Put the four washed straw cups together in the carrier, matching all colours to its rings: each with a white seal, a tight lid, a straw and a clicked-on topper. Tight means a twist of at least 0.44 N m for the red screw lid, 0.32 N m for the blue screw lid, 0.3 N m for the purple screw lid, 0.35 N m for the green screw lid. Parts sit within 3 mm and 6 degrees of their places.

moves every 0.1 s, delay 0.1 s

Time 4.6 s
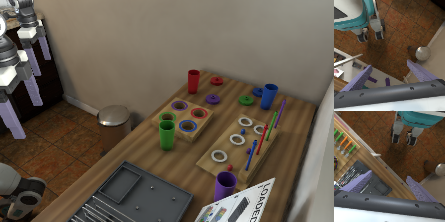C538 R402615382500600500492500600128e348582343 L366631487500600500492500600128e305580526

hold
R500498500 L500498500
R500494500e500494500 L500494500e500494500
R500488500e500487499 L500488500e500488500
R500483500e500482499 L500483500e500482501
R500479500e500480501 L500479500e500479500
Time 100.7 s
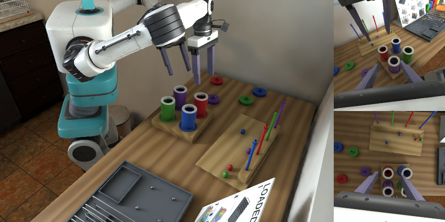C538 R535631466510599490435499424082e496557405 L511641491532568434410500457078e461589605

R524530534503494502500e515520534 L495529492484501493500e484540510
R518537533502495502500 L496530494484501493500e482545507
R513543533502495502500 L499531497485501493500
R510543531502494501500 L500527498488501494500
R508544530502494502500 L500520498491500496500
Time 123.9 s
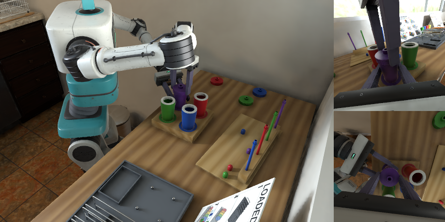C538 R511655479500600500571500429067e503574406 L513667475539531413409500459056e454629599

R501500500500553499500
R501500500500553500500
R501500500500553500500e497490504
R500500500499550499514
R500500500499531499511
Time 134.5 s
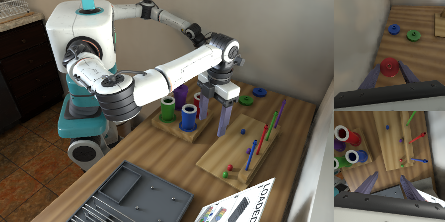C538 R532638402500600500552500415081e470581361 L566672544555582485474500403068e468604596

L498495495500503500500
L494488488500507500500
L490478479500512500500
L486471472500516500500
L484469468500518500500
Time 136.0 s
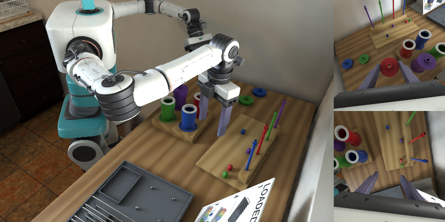C538 R532638402500600500552500415081e470581361 L541647496528582450412500452068e476596588

L477500460500517501500
L483500469500513500500
L489500480499508500500
L494500489499505500500
L497500495
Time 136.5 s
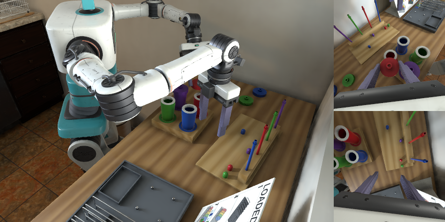C538 R532638402500600500552500415081e470581361 L531647477513582444403500477068e481597578

L499500498
hold
hold
hold
hold
L501501494
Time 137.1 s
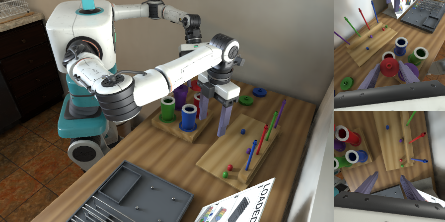C538 R532638402500600500552500415081e470581361 L530647476512582444402500479068e482598577

L503502487
L504504481
L505504479
L504503481
L503503485
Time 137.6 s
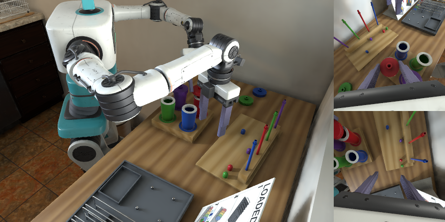C538 R532638402500600500552500414081e470581361 L532648468512582444402500479068e484598570

L502505491
L501506497
L500507500
L500507500
L500504500
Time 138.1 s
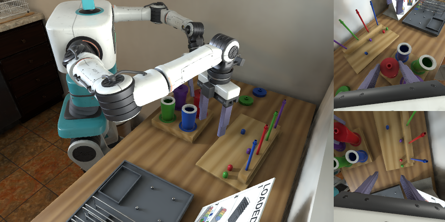C538 R532638402500600500552500415081e470581361 L533652464512582444402500479068e486599567

hold
hold
L500501500501500500514
hold
hold
hold
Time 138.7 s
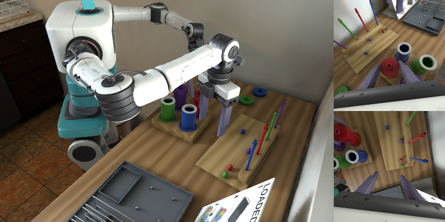C538 R532638402500600500552500415081e470581361 L533652464512582444402500479068e486600566

hold
hold
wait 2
R500500507500498500500 L500492500
R500500515500495500500 L500482501499501500496
R500500527500490500500 L501468502496503499500
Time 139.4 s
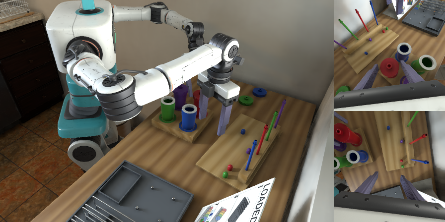C538 R532638404500600500554500416081e471581361 L532650464512582444402500479082e486599566

R500500536500485500500 L502457503493504499500
R499500542500483500500 L502450506490507499506
R499500544500483500500e520489519 L503452508487509498500
R500500545500483500500e521488522 L503474511485510499500
R500500545501483500500e521491524 L503501513485510500500
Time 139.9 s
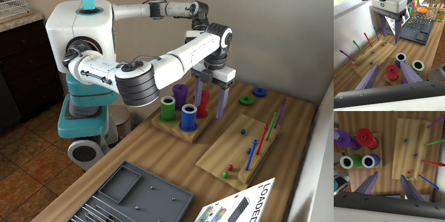C538 R532638424500600499575499434081e480577369 L534627467506571430400500491078e484596571

R500502545501482500500 L503527510485510501500
R500503544501482500500 L501542506485510501500
R500506544500483500500 L499548504485510501500
R500508544500483500500 L499548503485509501500
R500508542501483500500 L499547502486509501500
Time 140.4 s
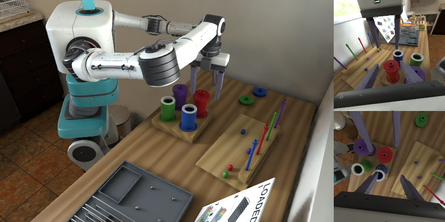C538 R532640449500600499593500463081e492573383 L534645472490548413401498510078e480618574

R500508538501485500500 L499543502488508501500
R500507528501489500500e510498521 L499531502491506500500
R500505519501492499500e506498514 L500520502495504500500
R500502511501495499500 L499511501498502500500
R500502506 L500506500499501500500
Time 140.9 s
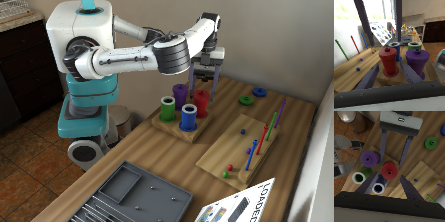C538 R532643465500600500599500485081e499573397 L534662473479532408403500522078e478630562

R500500503500499500500
hold
L500500500
hold
hold
R501507499 L498503492
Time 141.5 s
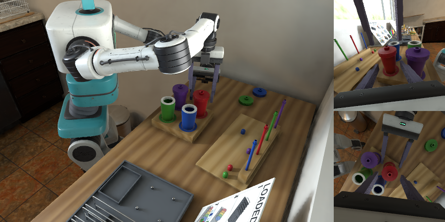C538 R532643466500600500599500486081e500573398 L534663473478531407403500523078e478631560

R501514499 L497505484
R501520499 L495507477
R500522499 L495508475
R500517500 L496507481
R500509500 L498504490
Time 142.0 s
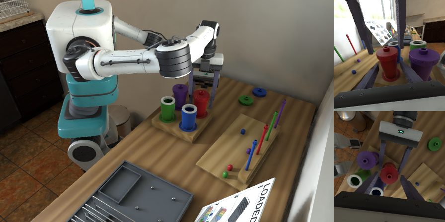C538 R532651466500600500599500486081e501577398 L532666464478531407403500523078e478632556

R500504501 L499502496
hold
hold
R500499500500501500460 L500500500500500500460
R500499500500501500460 L500500501500500500460
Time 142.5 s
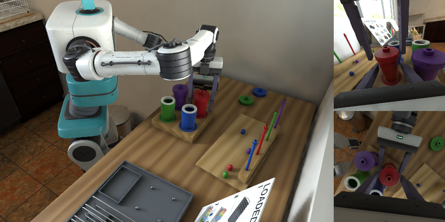C538 R532654466500600500599500486081e501578398 L531667461478531407403500523078e478633554

R500500500500500500460 L500500501500500500460
R500500500500500500460 L500499500500500500460
R500500500500500500490 L500499500500500500490
R500500500500500500490 L500499500500500500490
R500500500500500500490 L500499500500500500490
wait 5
R500501500500520500500
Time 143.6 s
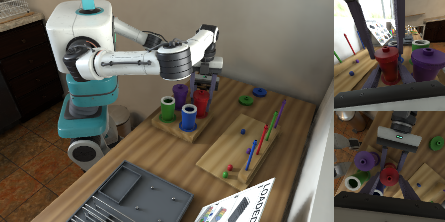C538 R532653466500600500599500485067e501578398 L531667461478531408403500523055e478633554

R500501500500541500500
R500501500500550500500e499493502
R500501500500550500500
R500501500500550500500
R500501500500550500500
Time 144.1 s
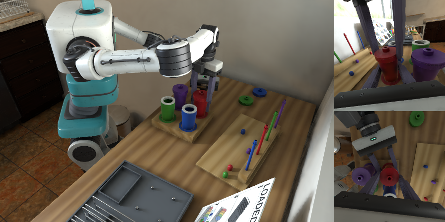C538 R532654466500600500568500426067e501576398 L531667461478531408403500523055e478633554

R500501500500550499500
R500501500500550499500e499492503
R500501500500550500500
R501501500500550500500
R501501499500550500500
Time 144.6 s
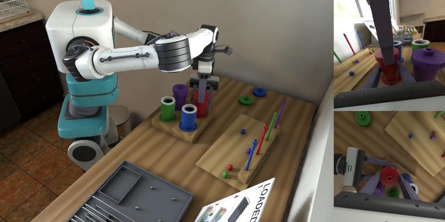C538 R532654466500600500480500402067e500573399 L531667461478532408403500523055e478633554

R500501499500550500500
R500501499499550500500
R500501500499550500500e498490505
R500501500499550500500
R500500499500546500514
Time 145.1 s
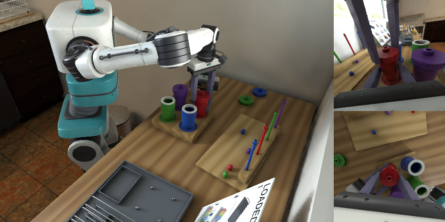C538 R532654466500600500409500459067e499570400 L531667461478531408403500523055e478633554

R500501499500529500511
hold
hold
R500499501500496499500 L500501500
R500499501500478499500
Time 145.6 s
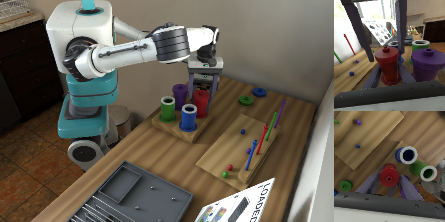C538 R532654466500600500400500502078e499568401 L531666461478531407403500523055e478633554

R500499500500458500500
R500500500499449500500
R500500500500447500500
R500500500500447500500
R501500499500447500500e501504498
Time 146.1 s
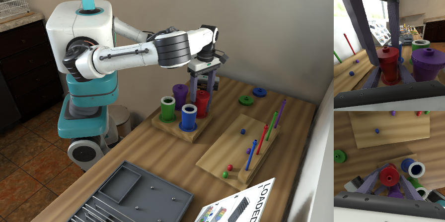C538 R532654466500600500424500435078e500571400 L531667461478531408403500523055e478633554

R500500500500447500500
R500500500500448500500
R500501500500447500500
R500500500500447500500
R500500501500447500500
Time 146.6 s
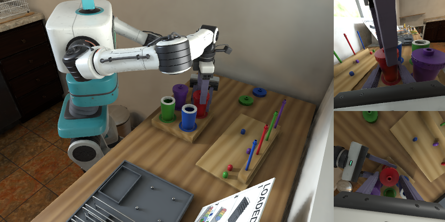C538 R532654466500600500514500401078e501575399 L531667461478531408403500523055e478633554

R500500500500447500500e500503499
R500500500500448500500
R500500500500448500500
R500500500500447500500
R500500500500447500500
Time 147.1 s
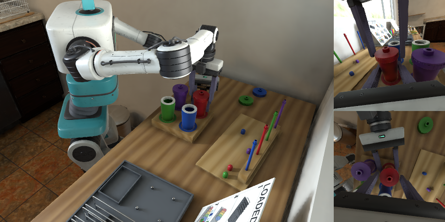C538 R532654466500600500591500458078e501578398 L531667461478531407403500523055e478633554

R500500500500447500500e500503498
R500500500500447500500
R500500500500447500500
R499500500500448500500
R500500500500448500500e500502499
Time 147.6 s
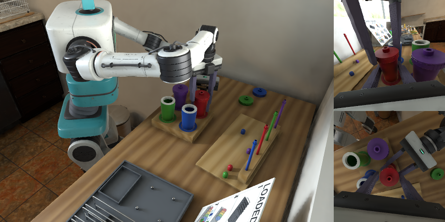C538 R532654466500600500584500554078e501580397 L531667461478531407403500523055e478633554

R500501500499447500500
R500500500499447500500
R500500500500447500500
R500500500500447500500
R500500500500447500500e501501502
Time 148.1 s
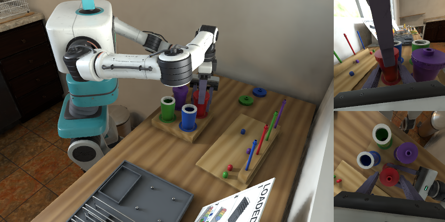C538 R532654466500600500501500600078e502583397 L531667461478531407403500523055e478633554

R500500500500447500500
R500500500500451500500
R500500500500470500500
R500500500500490500500
R500500500
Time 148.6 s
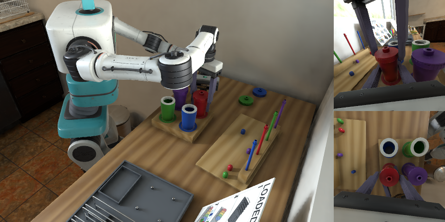C538 R532654466500600500425500566078e502584397 L531667461478531408403500523055e478633554

R500500500499500500460
R500500500499500500460
R500500500500500500460
R500500500500500500460
R500500500500500500490
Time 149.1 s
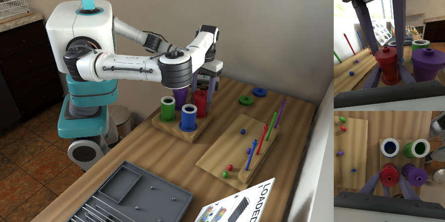C538 R532654466500600500424500565068e502584397 L531667461478531408403500523055e478633554

R500500500500500500490
R500500500500500500490
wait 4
R500500500500522500500
R500500500500545500500
R500500500500553500500e499494500
R500500500500553500500
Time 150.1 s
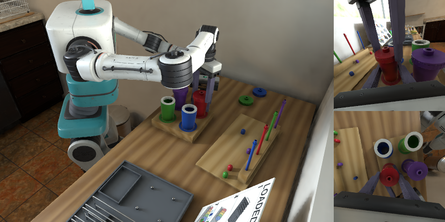C538 R532654466500600500449500586068e502584397 L531667461478531408403500523055e478633554

R500500500500553499500
R500500500500553499500
R500500500500553500500
R500500500500553500500e499494500
R500500500500553500500
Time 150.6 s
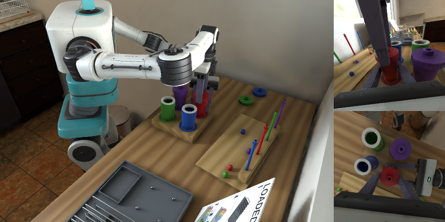C538 R532654466499600500544500590068e502582397 L531667461478531408403500523055e478633554

R500500500500553499500
R500500500500553499500
R500500500500553500500
R500500500500553500500e499493502
R500500500499553500500
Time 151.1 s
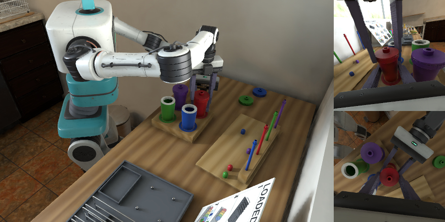C538 R532654466500600501599500511068e501580397 L531667461478531408403500523055e478633554

R500500500499553499500
R500500500499553499500
R500500499500553500500
R501500500500553500500e499492502
R500500500499553500500
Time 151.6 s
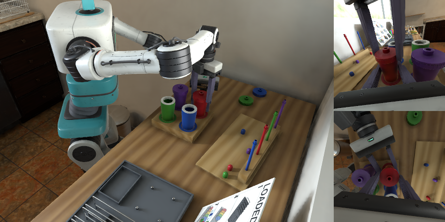C538 R532654466500600501563501422068e501577398 L531667461478531407403500523055e478633554

R500500500499553499500
R500501499499553499500
R500500499500553500500
R500500499499553500500e499492504
R500500500499553500500
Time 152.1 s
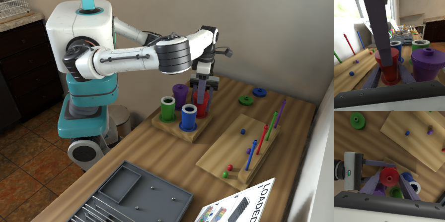C538 R532655466500600501469501405068e500574399 L531667461478531408403500523055e478633554

R500500500499553500500
R500500499500553500500
R500500499500553500500e498491504
R500500500500549500514
R500500500499531501510
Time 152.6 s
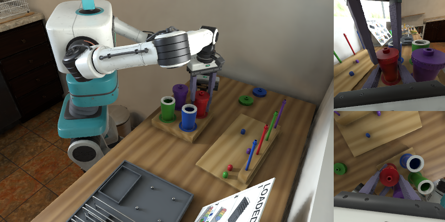C538 R532655466500600500403500475068e499570400 L531667461478532408403500523055e478633554

hold
R500500500500502500500
hold
hold
R500500500500496500500
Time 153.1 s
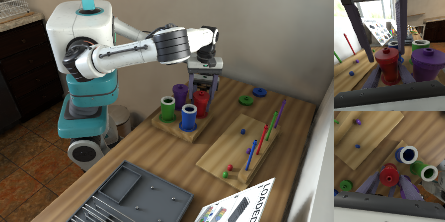C538 R532655466500600500400500503078e499569401 L531667461478531408403500523055e478633554

R500500500500478500500
R499500500500459500500
R500500500500450500500
R500500499500448500500
R500500500500448500500e501504499
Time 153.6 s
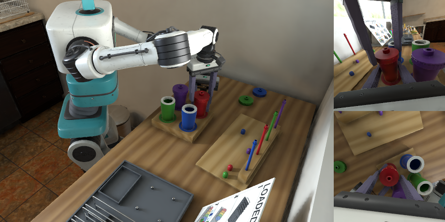C538 R532655466500600500412500453078e500571400 L531667461478531408403500523055e478633554

R500500500500449500500
R500500501500449500500
R500500500500449500500
R500500500500448500500
R500500500500448499500
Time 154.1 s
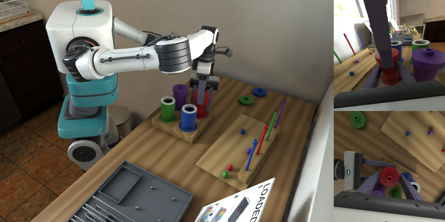C538 R532655466500600500489500401078e501575399 L531667461478531408403500523055e478633554

R500500500500449500500e500503498
R500500499500449500500
R501500500500449500500
R500500500500449500500
R500500500500449500500
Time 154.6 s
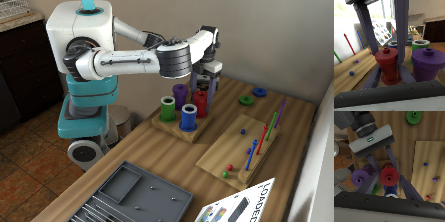C538 R532655466500600500576500435078e501577398 L531667461478531408403500523055e478633554

R500500500500448500500e500501499
R500501500500448500500
R500500500500449500500
R499500500500449500500
R500500500500448500500
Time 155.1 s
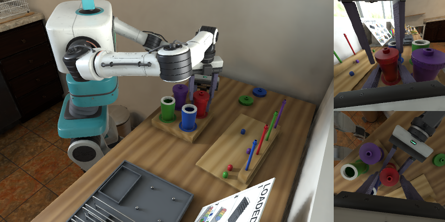C538 R532655466500600500596500527078e501580397 L531667461478531408403500523055e478633554

R500500500500448500500
R500500500500449500500e501502501
R500500500500449500500
R500500500500449500500
R500500500499449500500
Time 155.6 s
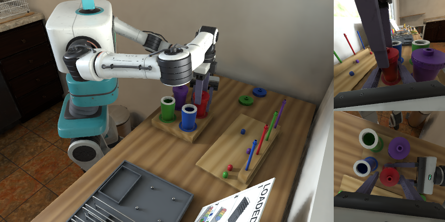C538 R532655466500600501532499595078e502582397 L531667461478531408403500523055e478633554

R500500500499452500500
R500500500500470500500
R500500500500489500500
hold
R500500500500501500460
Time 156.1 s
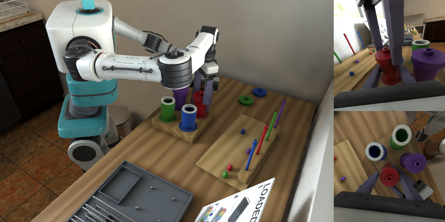C538 R532655466500600500467500594078e502584397 L531667461478531408403500523055e478633554

R500500500500501500460
R500500500500500500460
R500500500500500500460
R500500500500500500490
R500500500500500500490
R500500500500500500490
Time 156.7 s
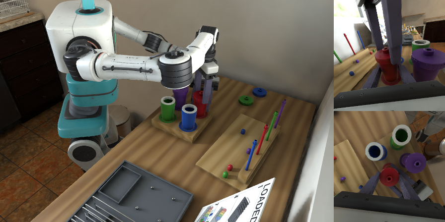C538 R532655466500600500467500594067e502584397 L531667461478531408403500523055e478633554

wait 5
R500500500500521500500e499495500
R500500500500541500500
R500500500500549500500
R500500500500550500500
R500500500500550500500
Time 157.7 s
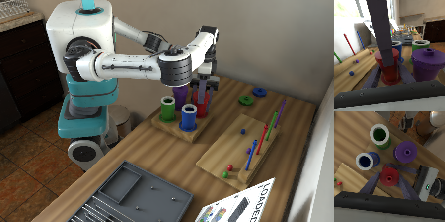C538 R532655466500600500525500597067e502583397 L531667461478531408403500523055e478633554

R500500500500549500500e499494500
R500500500500549500500
R500500500500549499500
R500501500500550499500
R500500500500550500500
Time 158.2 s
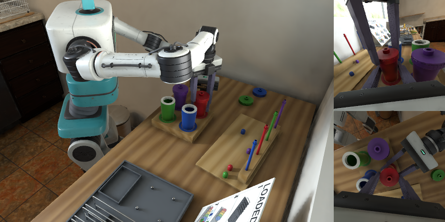C538 R532655466500600500593500538067e501580397 L531667461478531408403501523055e478633554

R501500500500550500500e499494501
R500500500500549500500
R500500500499549499500
R500500500499550499500
R500500499499550500500
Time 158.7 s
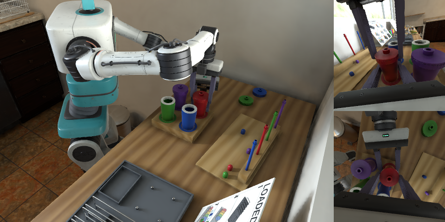C538 R532655466500600500585500448067e501578398 L531667461478531407403501523055e478633554

R500500499500549500500e499492502
R500501499500549499500
R500500500499550499500
R500500500499550500500
R500500500499548500500
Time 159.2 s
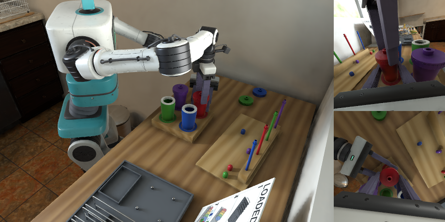C538 R532655466500600501508500400067e501575398 L531667461478531407403501523055e478633554

R500501499499540500500
R500500499500532500500
R500500499500525500500e499494502
R500500500499520500500
R500500500499517500500
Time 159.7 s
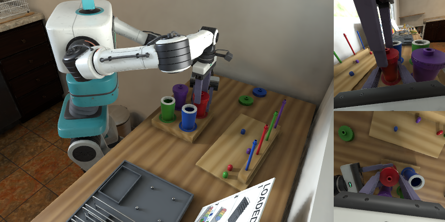C538 R532655466500600501448501415067e500573399 L531667461478531408403500523055e478633554

R500500500499514500500
R500500500500509500500
hold
hold
R500500500500508500500
